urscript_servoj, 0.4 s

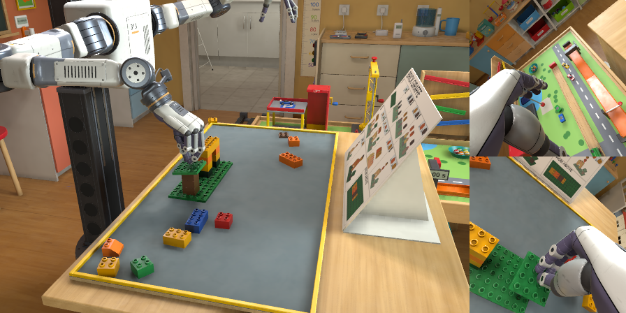R joints 107 97 -112 115 -109 53 -154, 464 -470 109, 0 0 -100, 100 -4 0, 0, tips 15 41 125, 24 51 126, 6 51 125, -10 40 66, -22 39 60. L joints 101 62 -68 107 78 -92 42, 538 301 337, 0 0 -100, -100 0 0, 96, tips 15 12 123, 21 -106 124, 4 -106 125, -13 -107 122, -28 -104 102. Torso joints 615. Camera 807 -1339 517, -24 88 -40, 97 25 -1
servoj([1.8761, 1.6928, -1.9484, 2.0110, -1.9064, 0.9249, -2.6807]) # right
rq_move(255) # right
set_thumb([0.015, 0.041, 0.125]) # right
set_index([0.024, 0.051, 0.126]) # right
set_middle([0.006, 0.051, 0.125]) # right
set_ring([-0.010, 0.040, 0.066]) # right
set_little([-0.022, 0.039, 0.060]) # right
servoj([1.7583, 1.0877, -1.1816, 1.8731, 1.3667, -1.6114, 0.7406]) # left
rq_move(0) # left
set_thumb([0.015, 0.012, 0.123]) # left
set_index([0.021, -0.106, 0.124]) # left
set_middle([0.004, -0.106, 0.125]) # left
set_ring([-0.013, -0.107, 0.122]) # left
set_little([-0.028, -0.104, 0.102]) # left
set_torso([0.615])

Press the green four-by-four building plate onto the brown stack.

servoj([1.8611, 1.6901, -1.9605, 2.0079, -1.9210, 0.9001, -2.6712]) # right
set_thumb([0.016, 0.048, 0.122]) # right
set_index([0.023, 0.047, 0.124]) # right
set_middle([0.006, 0.047, 0.124]) # right
set_ring([-0.010, 0.040, 0.062]) # right
set_little([-0.020, 0.040, 0.056]) # right
